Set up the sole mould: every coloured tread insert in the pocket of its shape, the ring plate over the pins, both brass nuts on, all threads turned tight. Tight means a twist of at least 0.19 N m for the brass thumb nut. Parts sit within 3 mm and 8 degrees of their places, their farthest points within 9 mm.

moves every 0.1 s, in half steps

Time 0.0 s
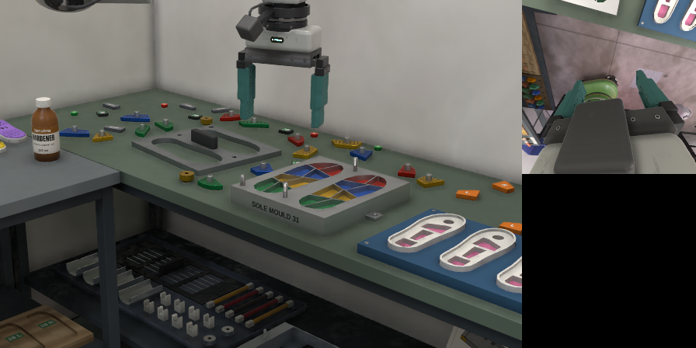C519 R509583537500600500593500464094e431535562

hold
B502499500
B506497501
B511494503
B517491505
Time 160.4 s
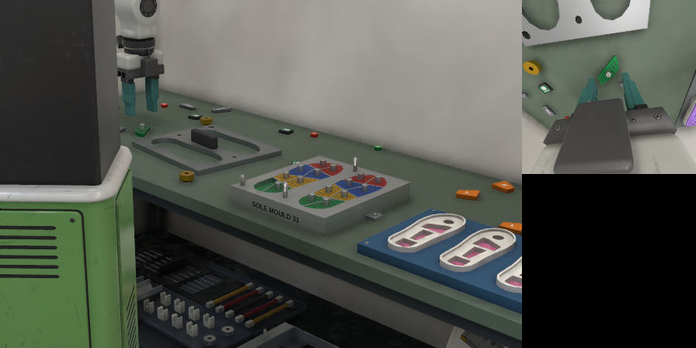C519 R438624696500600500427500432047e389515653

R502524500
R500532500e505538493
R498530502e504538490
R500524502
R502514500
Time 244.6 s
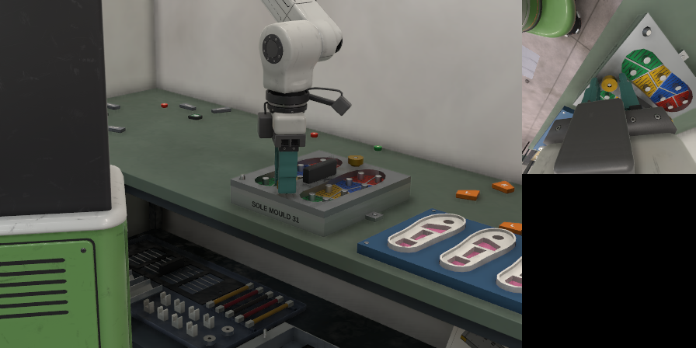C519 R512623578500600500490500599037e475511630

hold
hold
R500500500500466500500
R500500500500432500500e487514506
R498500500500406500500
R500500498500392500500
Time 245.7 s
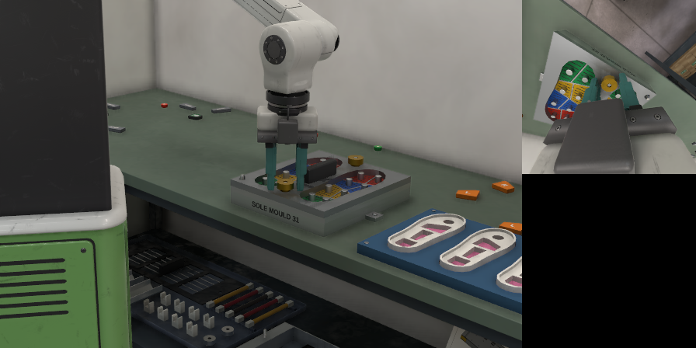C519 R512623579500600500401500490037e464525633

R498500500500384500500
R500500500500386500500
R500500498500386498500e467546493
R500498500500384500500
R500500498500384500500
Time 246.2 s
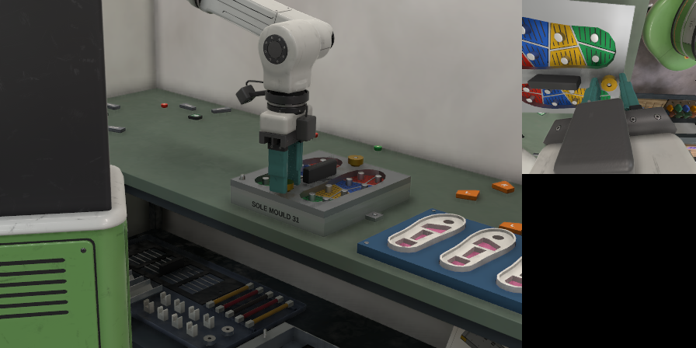C519 R513622579500600500460500408037e455536632

R500500500500386500500e468550483
R498500500500386500500
R500500500500386500500e467550477
R500500500500384500500
R500500500502384500500e468554469
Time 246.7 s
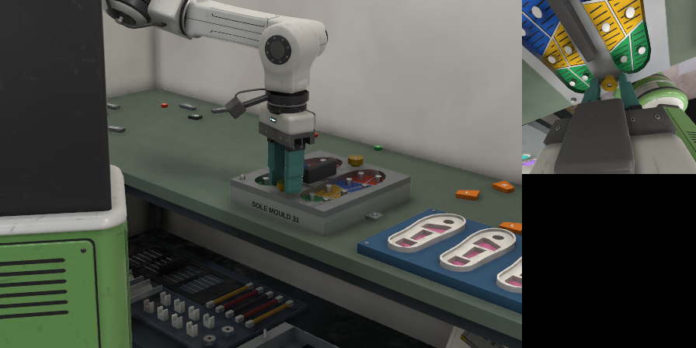C519 R512623579500600500551500414037e445550626

R500500500502386500500
R500500498500386500500e470554459
R500500500500386500500
R500500500500386500500e472552449
R500500500500390500463
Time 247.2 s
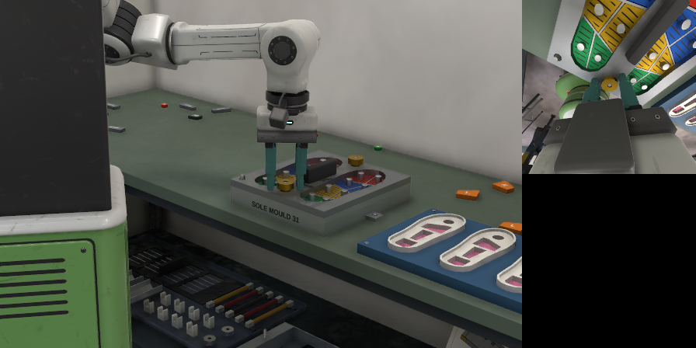C519 R512623579500600500599500511037e437565614

R500500500500420500500
R500500498502456500500
R500498500502484498500
hold
R500500500500500500500
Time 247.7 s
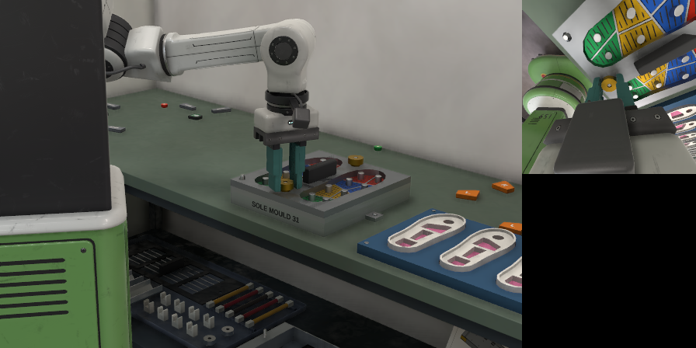C519 R513623579500600500592500540027e435571608

hold
hold
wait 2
R498500500500534502500e510480526
R498500498500570502500
R498500498500596502500e524454552
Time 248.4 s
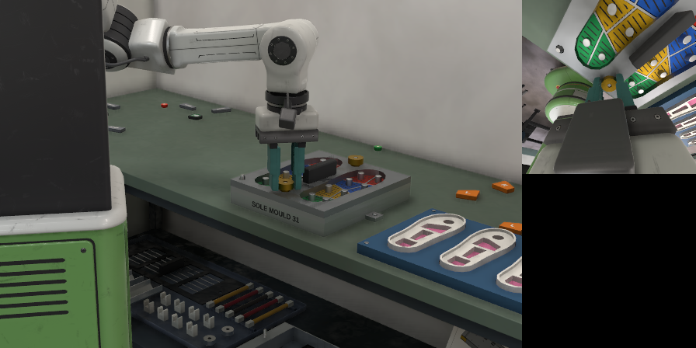C519 R513623579500600500599500517027e436567612

R498500498500608502500
R498500500500614502500e532442552
R498500500500616502500
R498500500502616502500e536442540
R498500500502616500500
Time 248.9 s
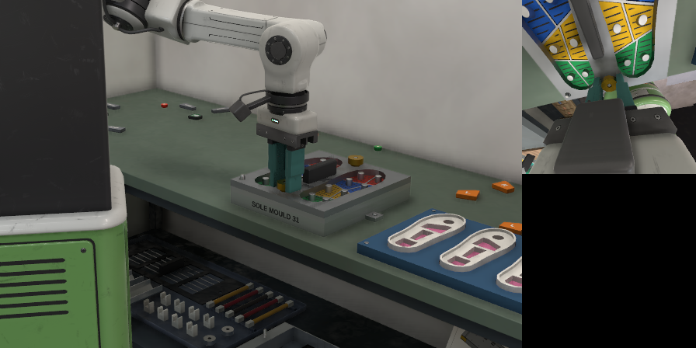C519 R513623579500600500566499425027e444553624

R498500500502614500500e539442532
R498500500502614502500
R498500500502616502500
R498500500502616500500e540446516
R498500500502614500500
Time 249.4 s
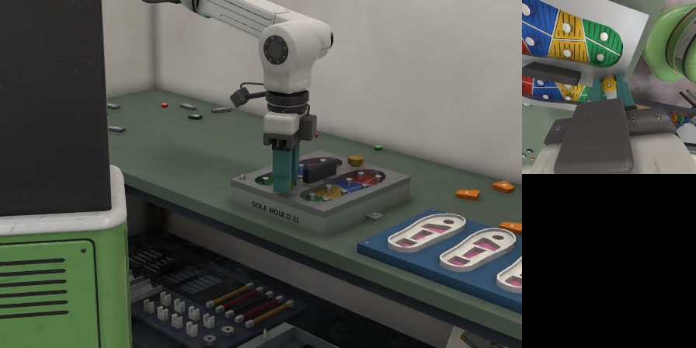C519 R513623578500600499458500409027e453539631

R498500500502614500500
R498500500502616500500e539448508
R498500500502616500500
R498500502502616500500
R498500502502616500500e536454500
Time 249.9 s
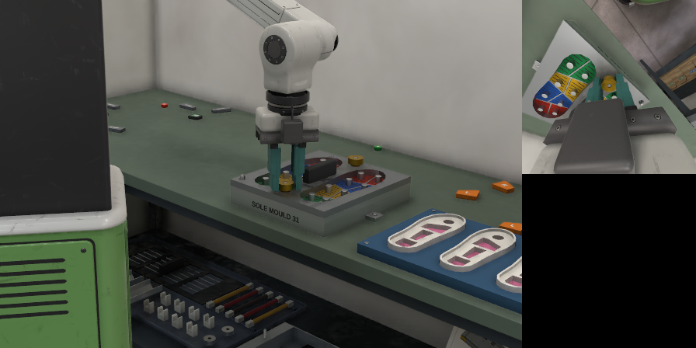C519 R513623578500600499400500492027e462527633

R498500502502616500500
R500500502502614498500e535456495
R500500500500614498500
R500500500500616500500
R500500500500616500500e530466490
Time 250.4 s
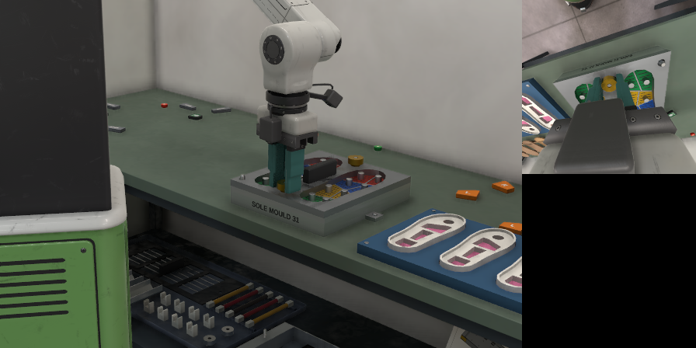C519 R512623578500600500443500582027e471516632

R500500500500610500510
R500500500500578500500
R500500500500544500500e511488496
R500500500500518500500
hold
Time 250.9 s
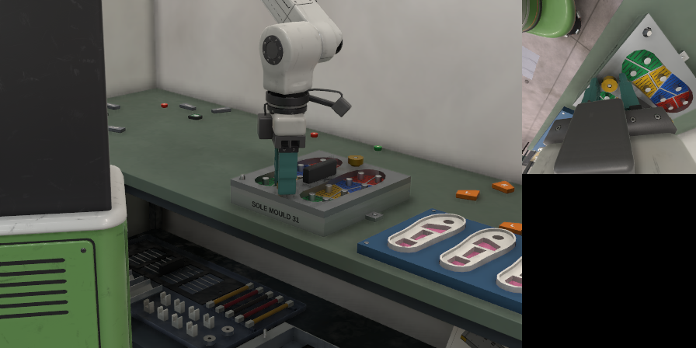C519 R512623578500600500490500600037e476511630

hold
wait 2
R500498500500468498500
R500498500500434498500e483518507
R500500500500410500500e481522507
R500500500500396500500
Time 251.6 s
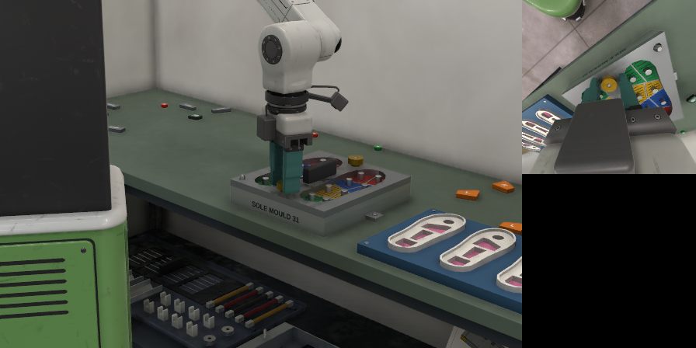C519 R512623579500600500460500592037e473514631

R500500500500390500500e472534508
R498500498500390500500
R500500500500390500500e473532506
R500500500500390500500
R500500500500390500500
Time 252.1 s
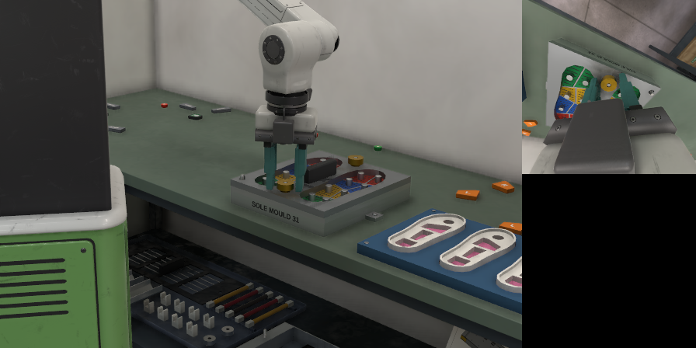C519 R512623579500600500400500506037e465523633

R500500498500394500463e472538500
R500500500500424500500
R500500500500458500500
R500500500500482500500
hold
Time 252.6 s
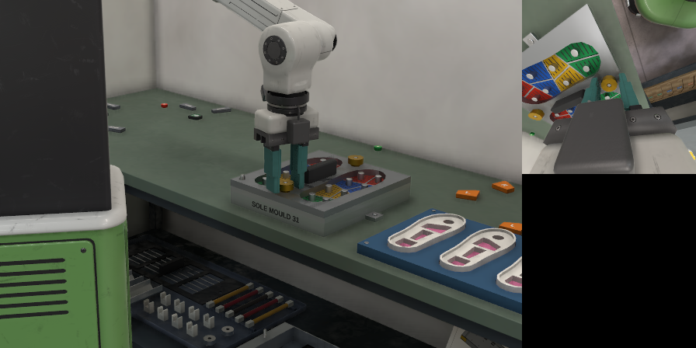C519 R512623579500600500414500450032e460530633

hold
hold
hold
hold
R500498500500514500500
R500498500500528500500
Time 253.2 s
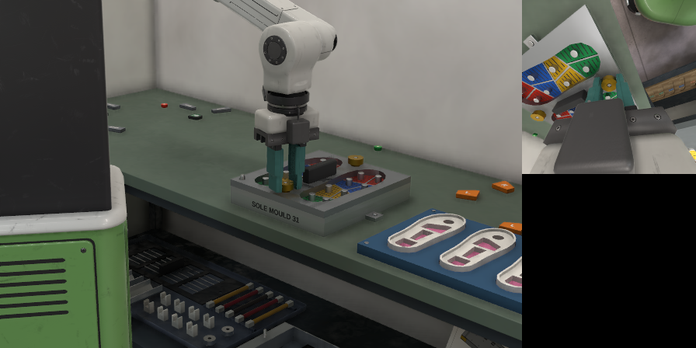C519 R513623579500600500411500455027e460529633

R500498500500534500500
R500498500500536500500
R500498500500542500500e516480500
R498498500500548500500
R498498500500550500500
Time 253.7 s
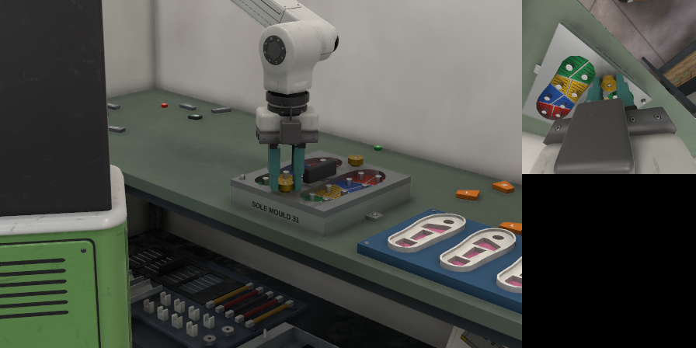C519 R513623579500600500400500492027e464525633

R498498500500550500500
R498498500500550500500
R498498500500550500500e516478499
R498498500500550500500
R498498500500550500500
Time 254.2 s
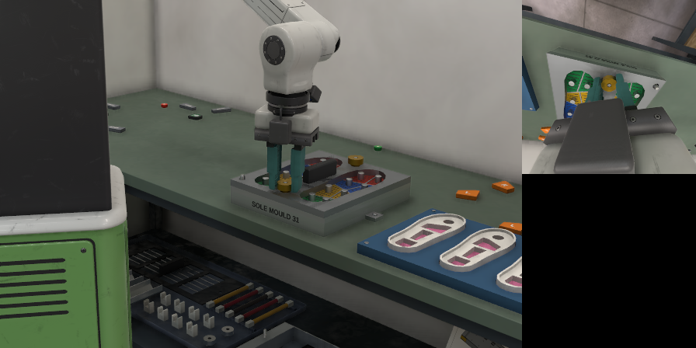C519 R513623579500600500407500537027e467521633

R498498500500550500500
R498498500500550500500e515482496
R498498500500550500500
R498498500500550500500
R500500500500490500500
